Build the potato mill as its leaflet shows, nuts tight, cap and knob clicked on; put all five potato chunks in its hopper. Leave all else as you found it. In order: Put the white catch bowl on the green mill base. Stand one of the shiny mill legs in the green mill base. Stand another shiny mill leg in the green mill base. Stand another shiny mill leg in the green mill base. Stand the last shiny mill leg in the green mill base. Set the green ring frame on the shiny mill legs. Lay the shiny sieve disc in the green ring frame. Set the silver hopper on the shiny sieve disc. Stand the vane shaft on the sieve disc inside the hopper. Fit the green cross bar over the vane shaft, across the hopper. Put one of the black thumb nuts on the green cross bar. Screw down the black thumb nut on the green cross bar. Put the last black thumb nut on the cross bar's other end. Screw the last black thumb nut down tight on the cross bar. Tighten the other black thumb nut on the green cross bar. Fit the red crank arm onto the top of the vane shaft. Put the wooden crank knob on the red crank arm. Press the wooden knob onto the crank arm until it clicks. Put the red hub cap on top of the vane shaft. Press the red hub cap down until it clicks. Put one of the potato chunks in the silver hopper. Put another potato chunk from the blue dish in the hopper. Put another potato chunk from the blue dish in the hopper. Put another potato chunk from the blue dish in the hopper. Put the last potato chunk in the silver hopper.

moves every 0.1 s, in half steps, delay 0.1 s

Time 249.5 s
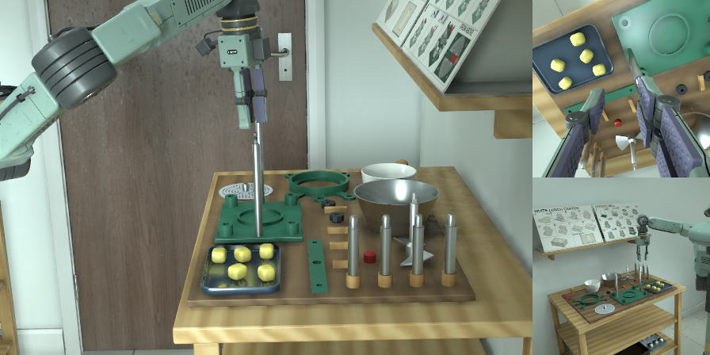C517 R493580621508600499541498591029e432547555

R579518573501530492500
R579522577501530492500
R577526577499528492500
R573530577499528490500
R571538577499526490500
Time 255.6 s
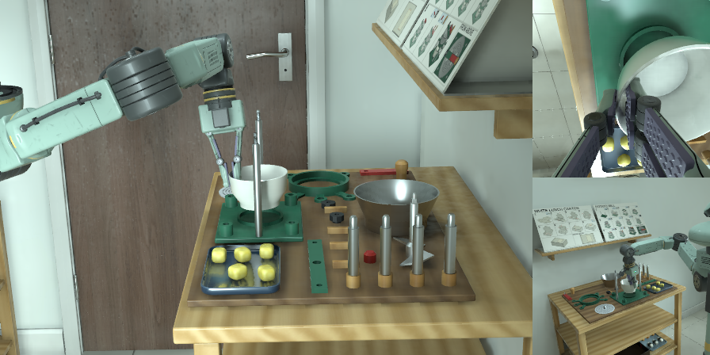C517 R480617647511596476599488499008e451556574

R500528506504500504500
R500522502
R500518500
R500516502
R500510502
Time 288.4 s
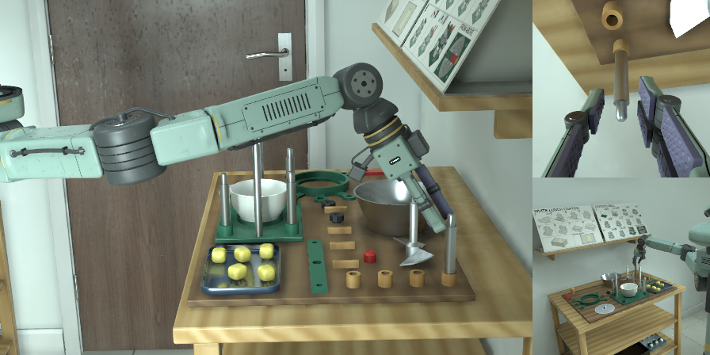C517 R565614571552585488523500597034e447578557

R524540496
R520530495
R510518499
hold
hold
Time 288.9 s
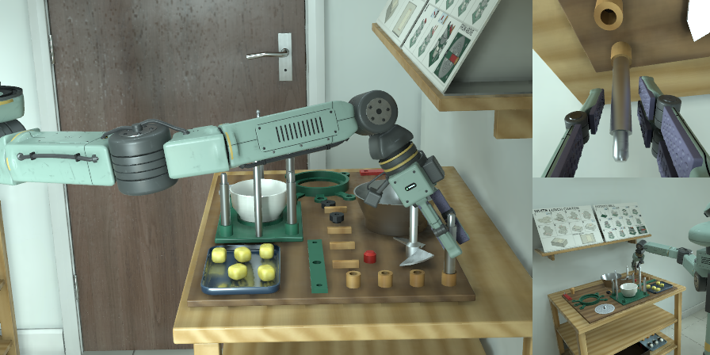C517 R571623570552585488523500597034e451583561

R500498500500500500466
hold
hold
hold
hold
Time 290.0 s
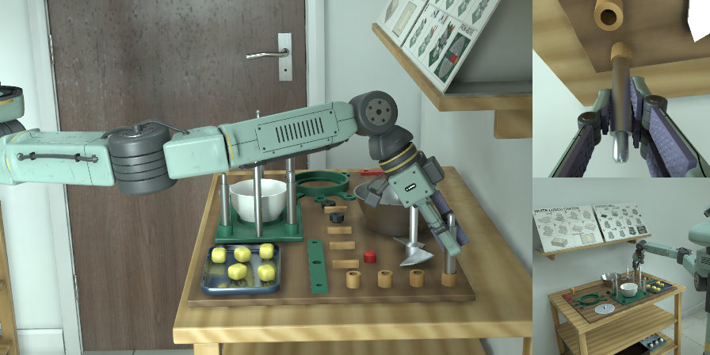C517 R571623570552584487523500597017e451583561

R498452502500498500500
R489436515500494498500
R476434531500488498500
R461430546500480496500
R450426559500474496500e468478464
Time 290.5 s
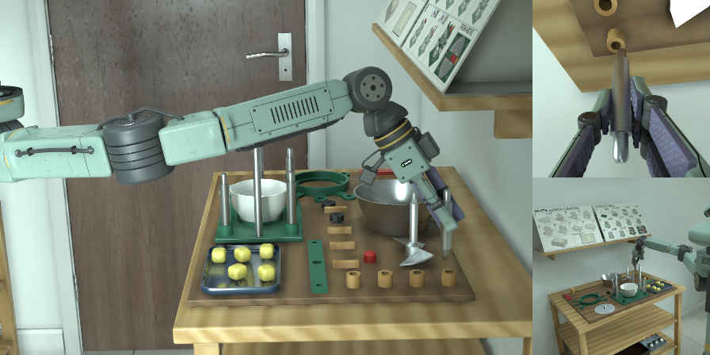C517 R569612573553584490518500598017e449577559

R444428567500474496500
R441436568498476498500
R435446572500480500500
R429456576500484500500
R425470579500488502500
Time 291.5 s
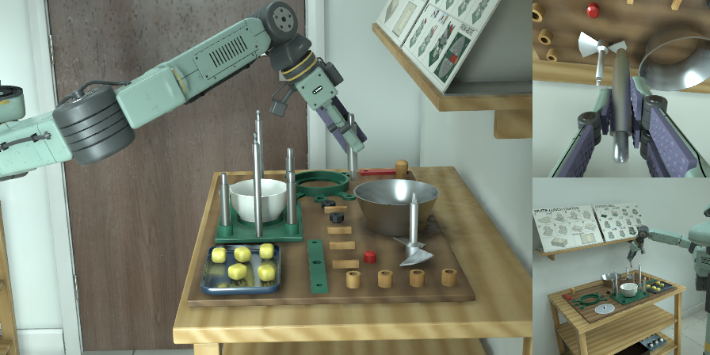C517 R533590611556583505490501599017e436565548

R419500579500498506500e505488510
R419502581e509486515
R420506583502496504500e511482519
R423512581502494504500
R425518581500492504500
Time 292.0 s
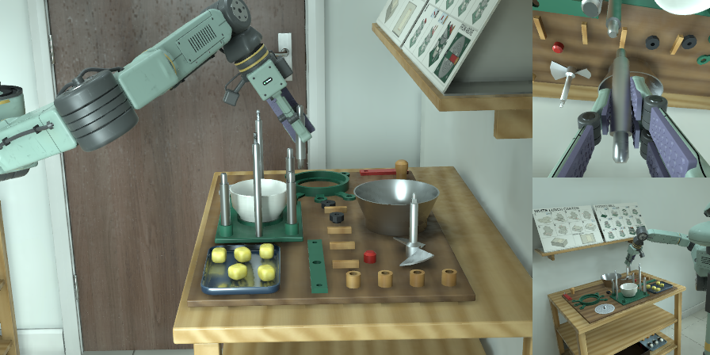C517 R512590632553585506488500599017e437561551

R427524581500490502500
R429532582500490500500
R433536580502490500500
R433540582502488500500
R437540578500486500500
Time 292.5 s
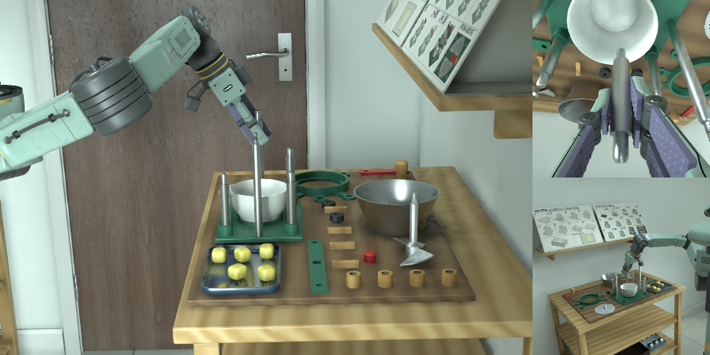C517 R492597653551585510480500598017e442557559

R443540568500488500500
R454536557502490500500
R472534534e521514523
R487532515500498500500
R498520502
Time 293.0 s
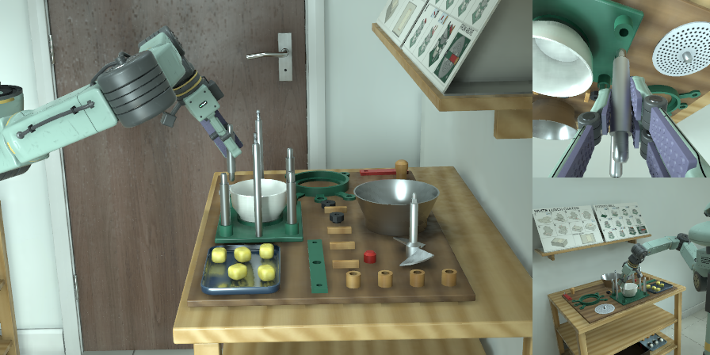C517 R479608670551585515471500596017e450558570

hold
hold
R500498500
R500502500
R500514500
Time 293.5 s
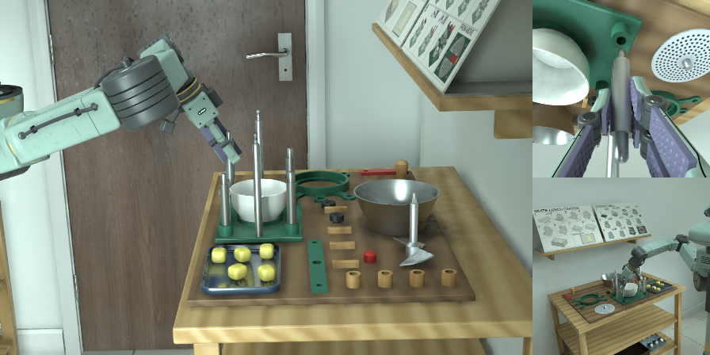C517 R479611670551585515471500596017e450559570

R500526500
R500528500
R500526500
R500528500
R500530500
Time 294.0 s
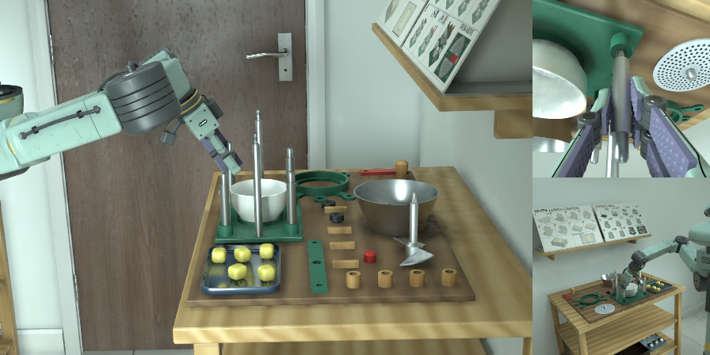C517 R479617670551585515471500596017e451561570

R500518500
R500506500
hold
R500502500500500500500
R500504500500500500513
hold
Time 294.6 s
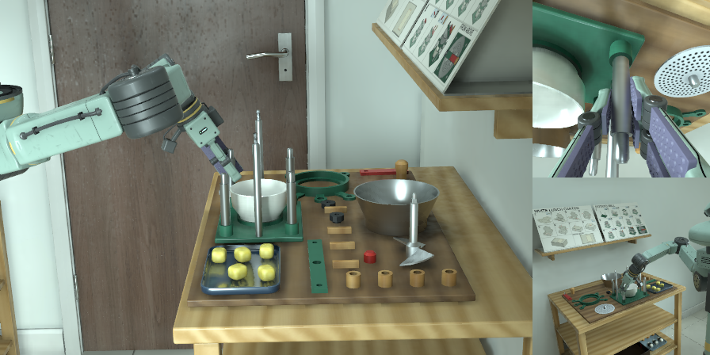C517 R479620670551585515471500596017e452563570

hold
hold
hold
hold
R496498498
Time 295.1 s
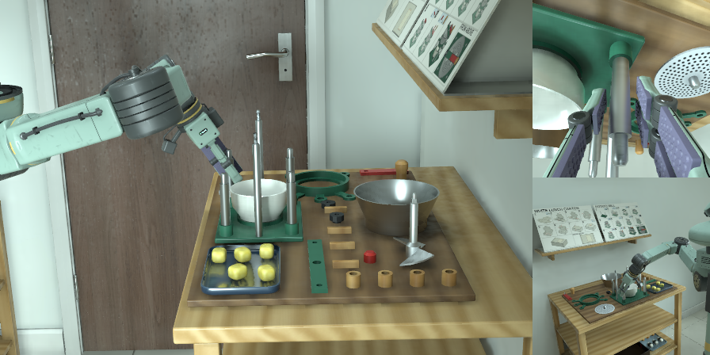C517 R479621670551585515471500596030e452563570

R480490493
R461480487
R449472485
R447472489500500500496
R462476506500500502500e501492508
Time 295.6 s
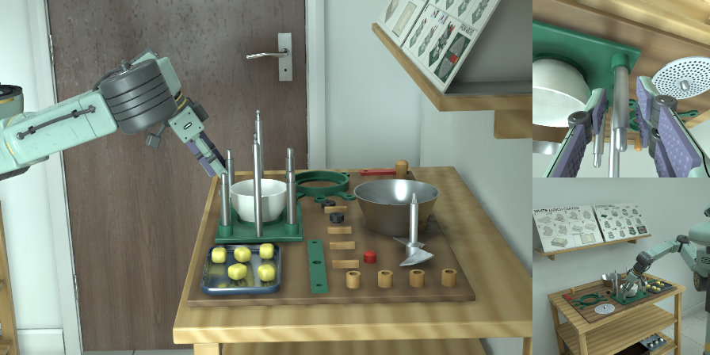C517 R470616667551584516471500596030e450560568

R480480527500500504500e522514531
R503484554497500508500e542528561
R519488573497500514500
R544496571495500522500
R566502558492500528500
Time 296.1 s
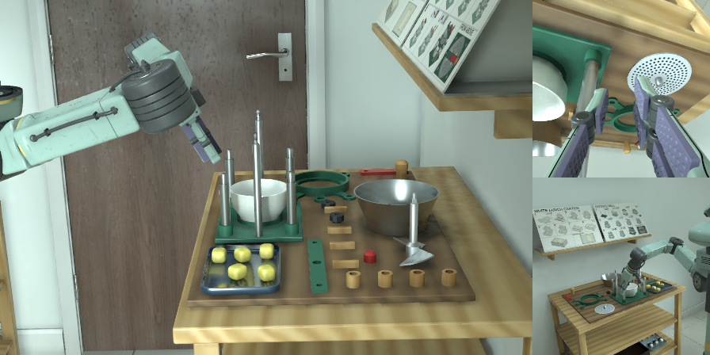C517 R469612679544589514471499596026e456562579

R587510544490498535500
R598516534489498539500
R602518529489500539500e521524574
R605518525490500535500e518520587
R605518519492500528500
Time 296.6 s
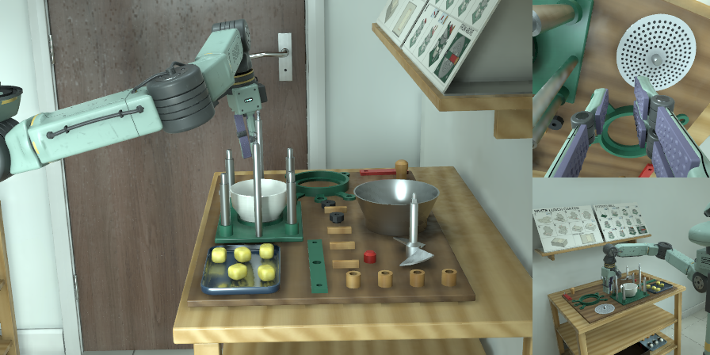C517 R493615690512599505471499596026e462567598

R608520511495500520500
R608518503495500510500
R609518495
R597516492
R579516491500500494500
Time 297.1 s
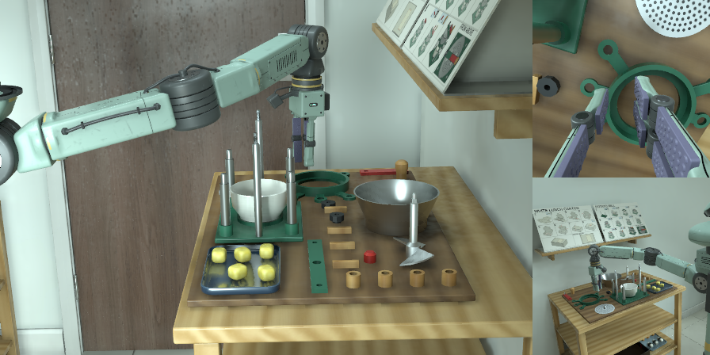C517 R521620691497600500471499596026e464573622

R553522493
R528526496
R512518497
hold
hold
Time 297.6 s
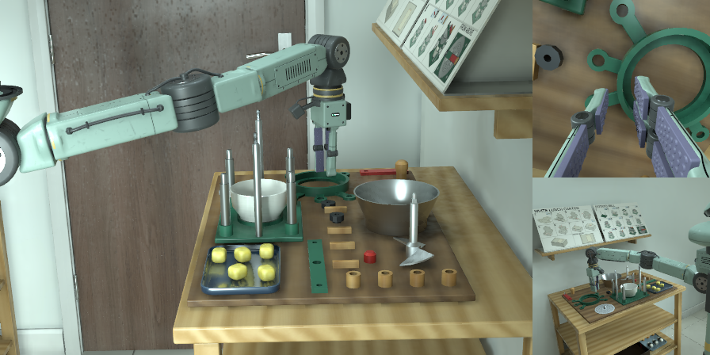C517 R530624690499600500471499596026e463576631

hold
R502516500
R502530502
R500542502498498498500
R500544500
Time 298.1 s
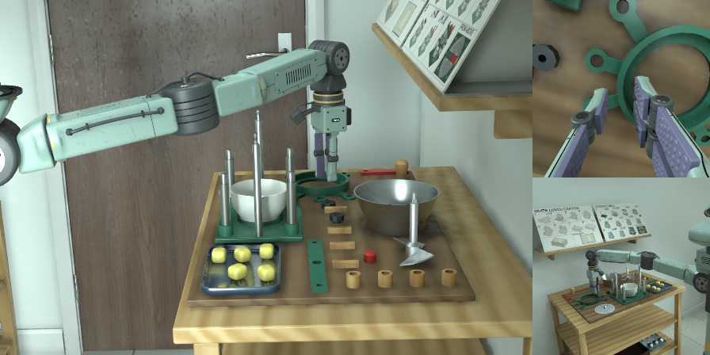C517 R530628691500600500471500596026e463577630

R500536500500500500500
R500526500
hold
hold
R500500500500500500474
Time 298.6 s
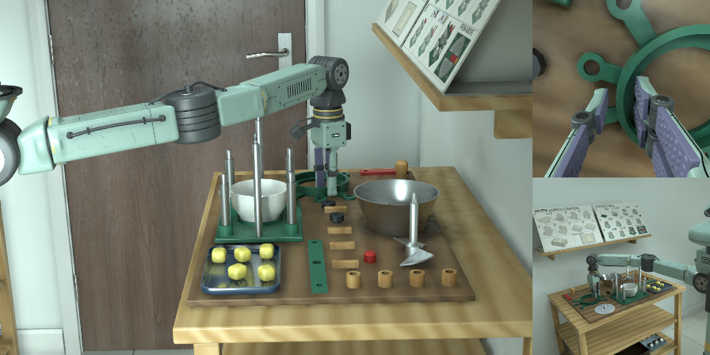C517 R530636691500600500470500596026e464581629

hold
hold
hold
hold
hold
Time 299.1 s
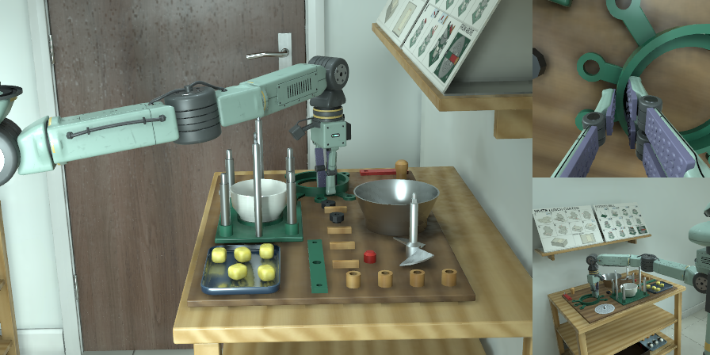C517 R530636691500600500470500596010e464581629

hold
hold
R500476498
R498450496
R493420488
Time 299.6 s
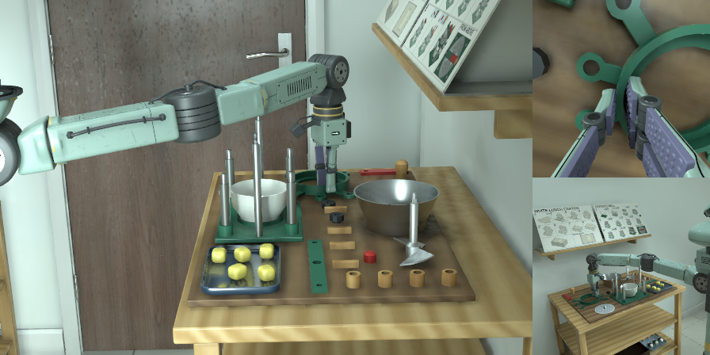C517 R530633690500600499470501596010e464580629

R485404477
R484392471
R484392469
R482394469502500502500
R480396467
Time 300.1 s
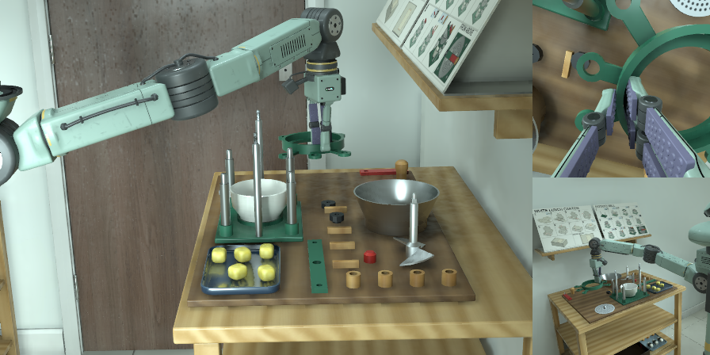C517 R527607684501600499470501596010e463568624

R477402458
R471410446
R464424430500500500500
R459440419
R456456409500500498500
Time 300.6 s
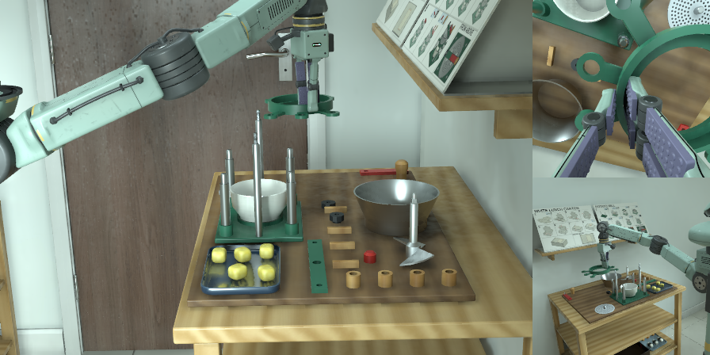C517 R519584669501600499470501595010e460556612

R452470407
R450482405502502500500
R448486404
R446494408
R447500418502500504500
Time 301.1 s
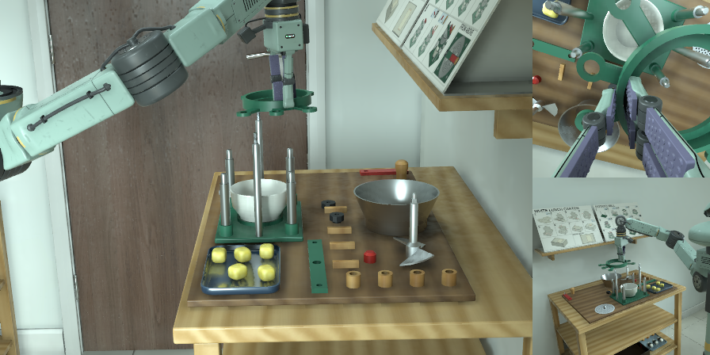C517 R506578645503600500471501596010e453552583

R458506439502500506500
R471506460
R485504483
R496500496500500502500
hold
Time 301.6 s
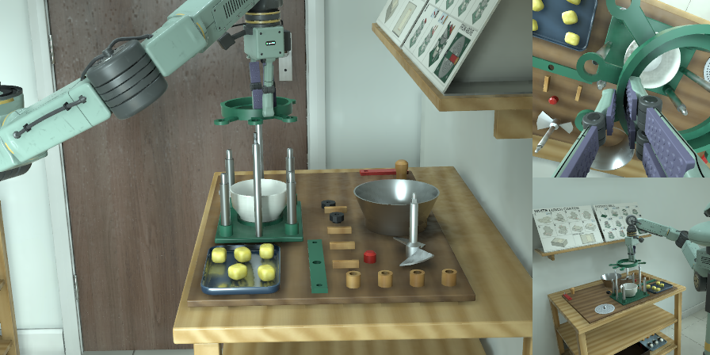C517 R498579633501600500471500596010e446553568

hold
R500512500504500500500
R498526498508500503500
R498532498
R500532500
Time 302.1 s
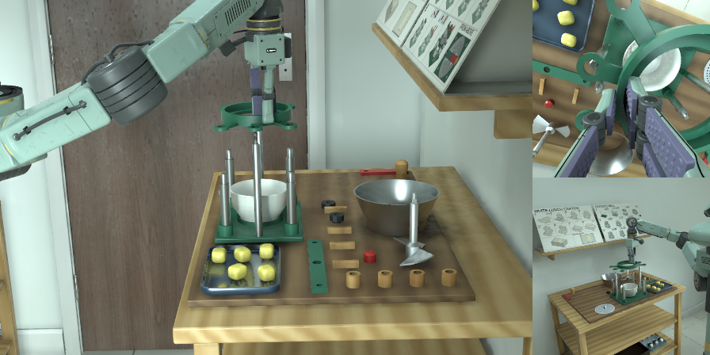C517 R498583633499600502471498596010e446555566

R500538500
R500548500
R500554500
R500554500
R498554500
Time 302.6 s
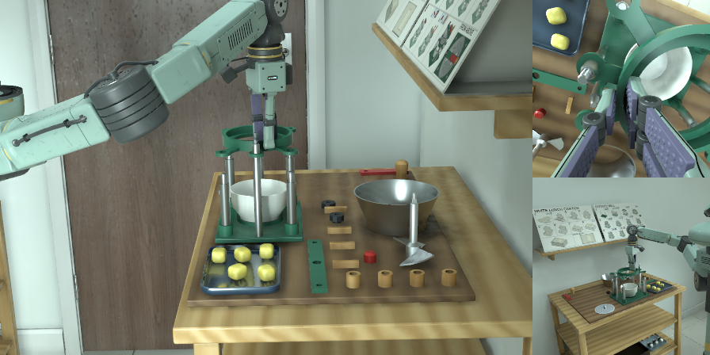C517 R498595633499600502471498596010e447561563

R498552500
R500546500
R500536500
R500518500
hold
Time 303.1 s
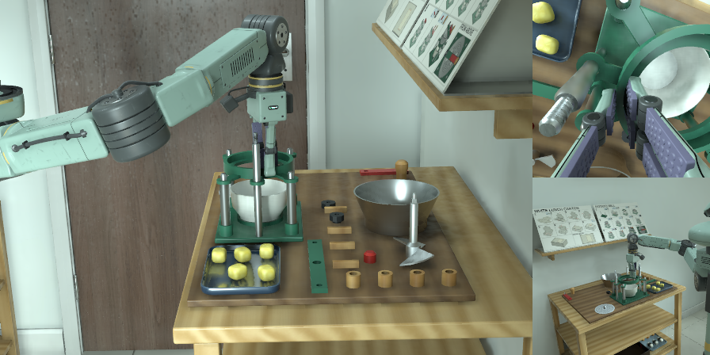C517 R498607633499600502471498596010e447568560

hold
R500502500500500500512
hold
hold
hold
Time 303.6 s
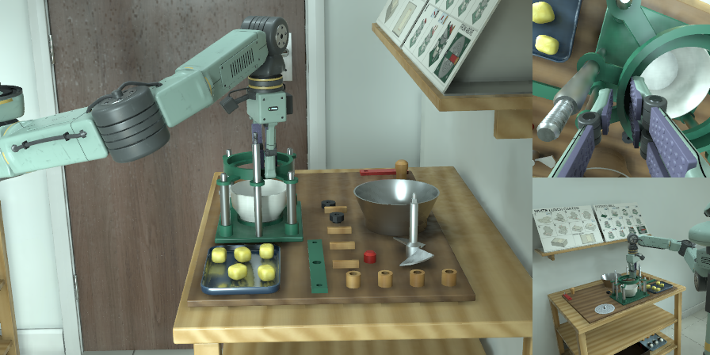C517 R498608633499600502471498596020e447569560

hold
hold
R500492502
R500472502
R493460510500502498508
R482464525500504498500
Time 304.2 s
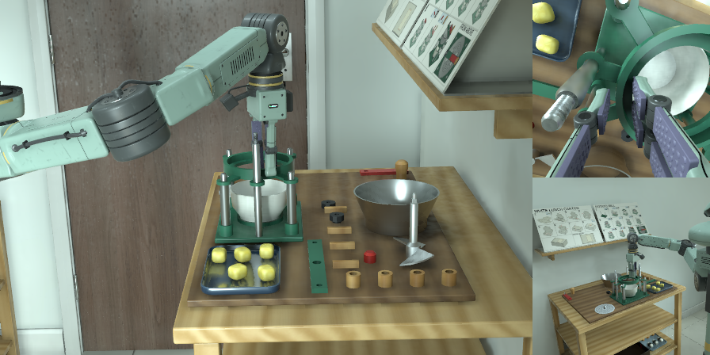C517 R498605633499600502471498596022e447567560

R473472548500506498500
R463476570500508496500
R456480585500512494500
R456486591500514496500e515466551
R460492596500516496500
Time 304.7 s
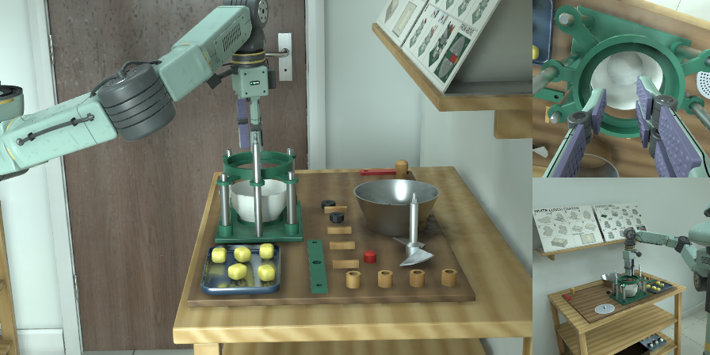C517 R490597647503600502477498597030e450561567

R464496596500516496500
R468506596500516494500
R474518597500514494500
R482534593500512494500
R492550590500512494500
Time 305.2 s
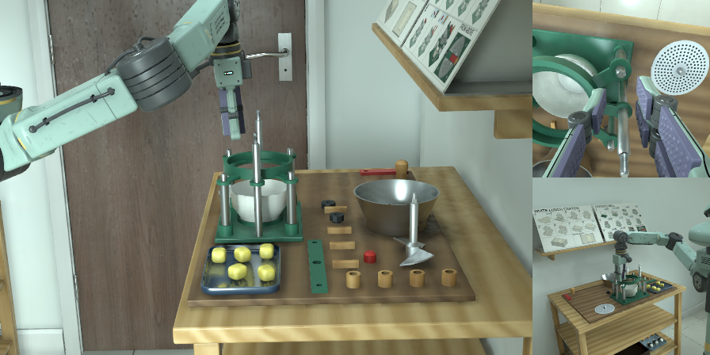C517 R480598673508600501491500600030e455554586

R503562582500510496500
R509570577502508496500
R512570569502506494500
R510568561500506494500
R509558547
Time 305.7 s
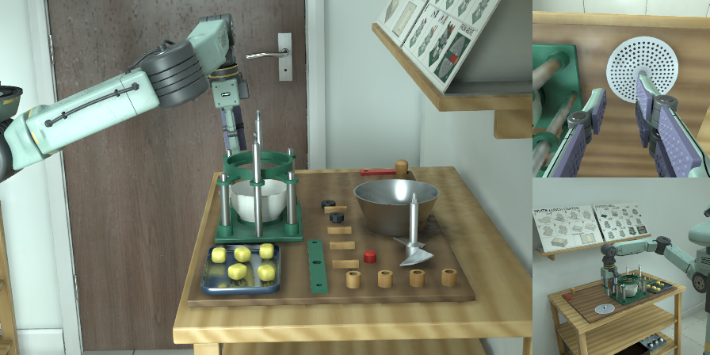C517 R481614694512599500500500600030e460559605

R508546527
R507530508
hold
hold
R500500498
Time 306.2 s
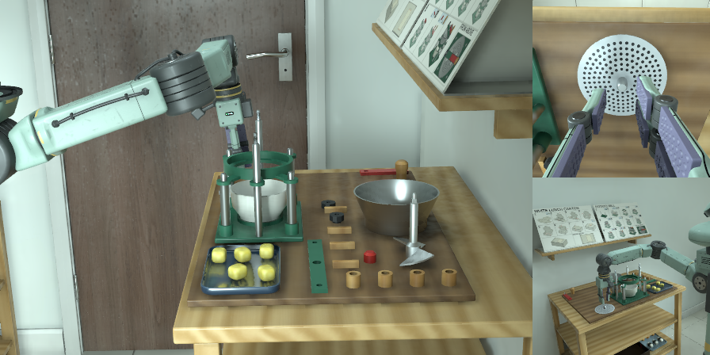C517 R482624701514599499502500600030e462563612

hold
R502508500
R504522500
R506536500500502500500
R508542501
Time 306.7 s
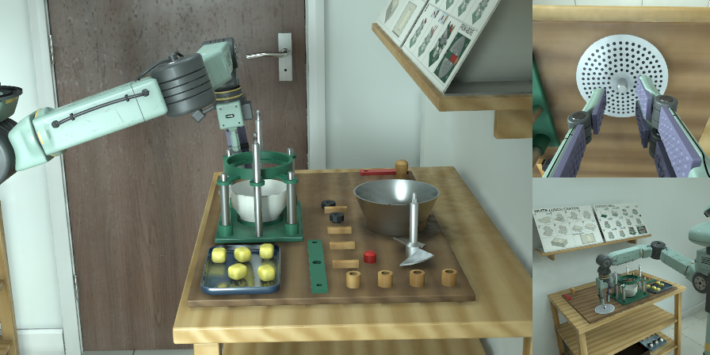C517 R483627701514599500501500600030e463564612

R508540501
R506534500
R502520500
hold
hold
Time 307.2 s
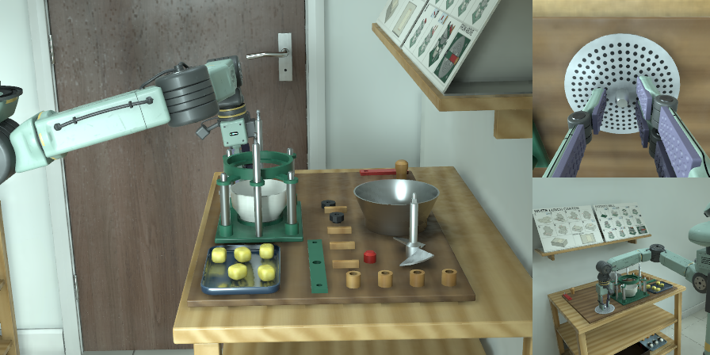C517 R484636701514599499502500600030e464569612

R500500500500500498470
hold
R500500500500500500500
hold
hold
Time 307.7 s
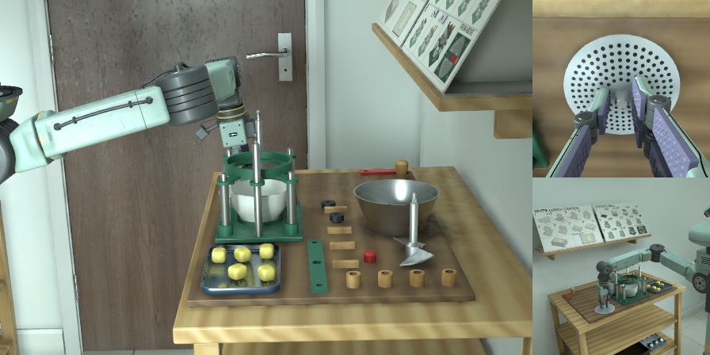C517 R484636701514599500502500600018e464569612

hold
hold
hold
hold
hold
R498478500
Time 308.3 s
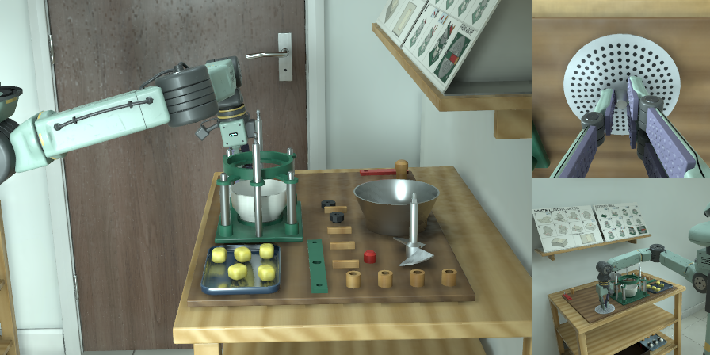C517 R484636701514599499502500600012e464569612

R492452495502500502500
R477430486502500504500
R463416478499500508500
R454408473499500510500
R452408469499500510500
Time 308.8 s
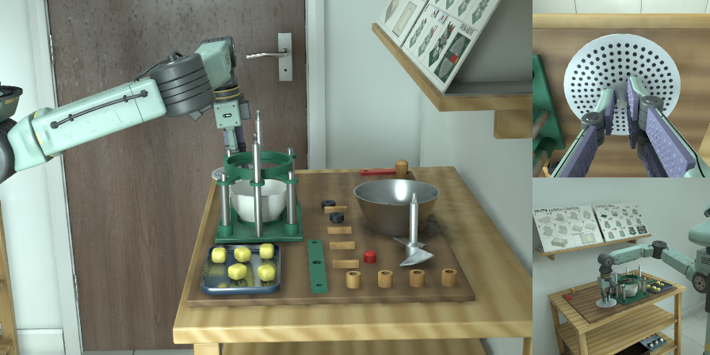C517 R480622699511599500502499600012e462562608

R456410461499502508500
R465412448497506508500
R480422431498510506500
R495436416498512502500
R510450404498516498500
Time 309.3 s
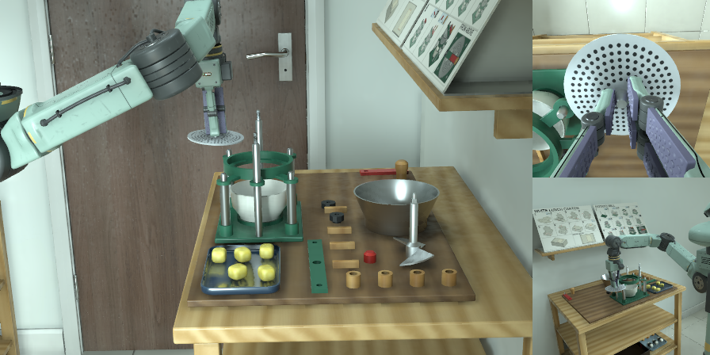C517 R470599686505600500506500600012e457552597

R521460399498518494500
R531472400496518494500
R540480402496520494500
R558496416498518494500
R573512429498516494500
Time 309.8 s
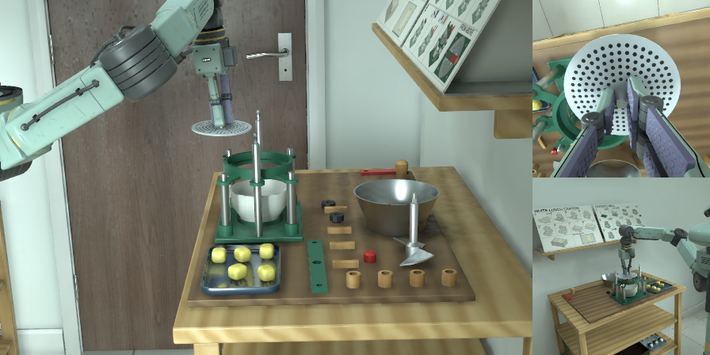C517 R476589661510600498522500598012e448549577

R573524449498514494500
R562528466498510496500
R539532482
R516532495500502498500
R504522500
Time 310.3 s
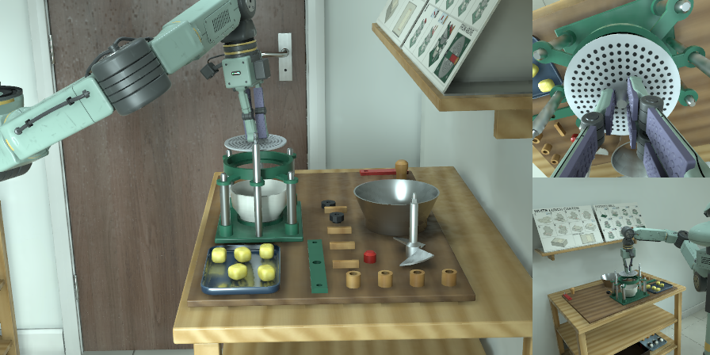C517 R492595648512599496532500595012e447553570

hold
hold
hold
R500512500498500502500
R500524500496500504500
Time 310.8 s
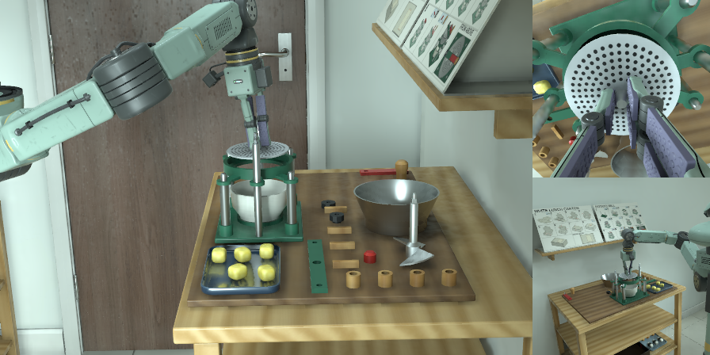C517 R493598648513599496532500595012e448554570

R500528500
R500522500
R500522500
R498522500
R498516500
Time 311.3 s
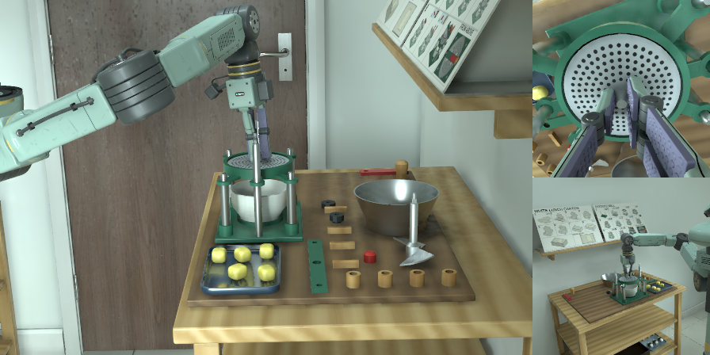C517 R493605648512599494532502595012e449557570

hold
hold
R500502500500500500514
hold
hold
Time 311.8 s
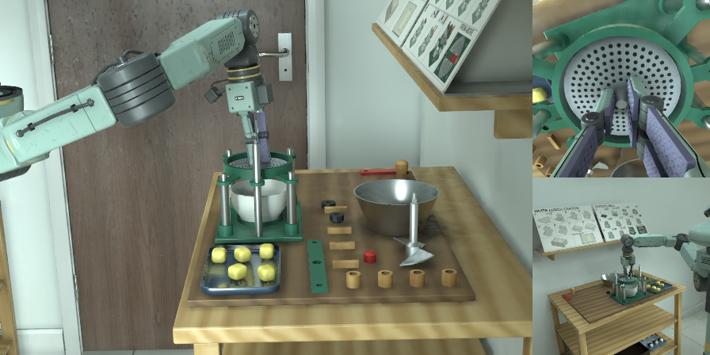C517 R492606648512599494532502595014e449557570

hold
R502502502
hold
R500490502
R498470502e494478506
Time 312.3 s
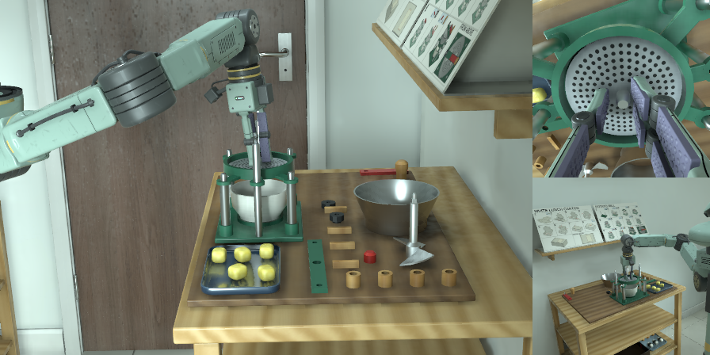C517 R492606648511599494532502595025e449557570

R510460499504508498500
R531464490512518497500
R558478478518530497500
R578492465524540496500
R591506456526546496500
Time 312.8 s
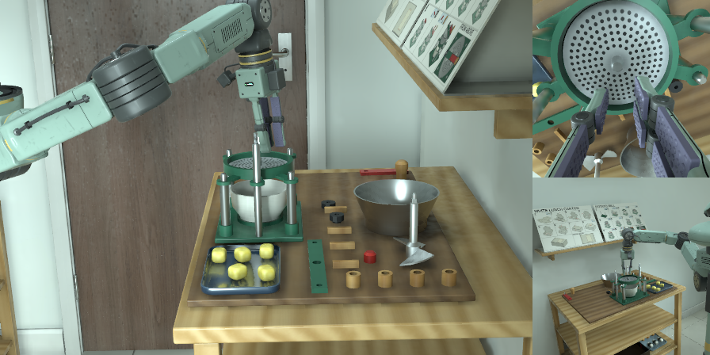C517 R501598645513599501547493588026e448555569

R598514448528548494500
R597524450527546492500
R593534454523542487500
R591544458519538483500
R582548465515530481500
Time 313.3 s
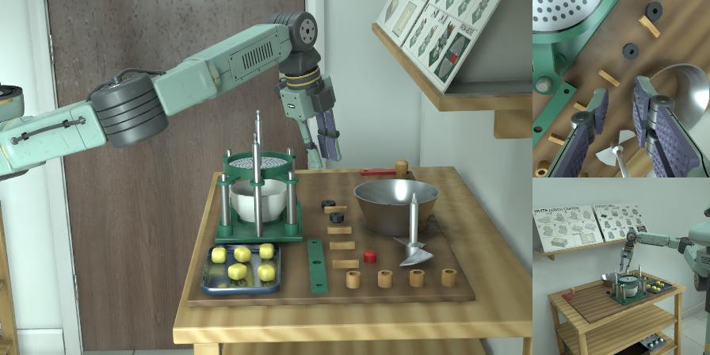C517 R526604633524596517576471558026e447564562

R566550476511522483500
R541542489507514488500
R520528499
hold
R502504500
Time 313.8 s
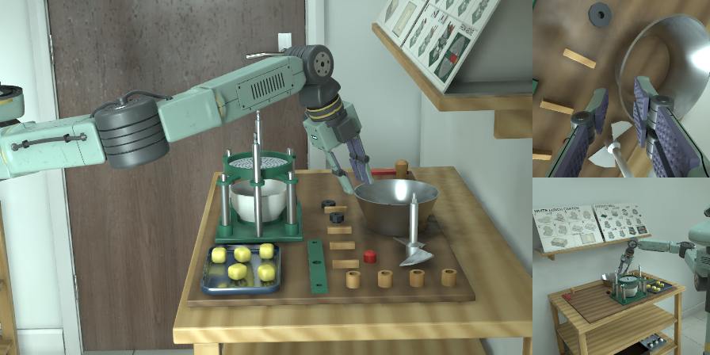C517 R538614629535591520580459544026e448572559

hold
hold
R504516504
R509532509
R515544511
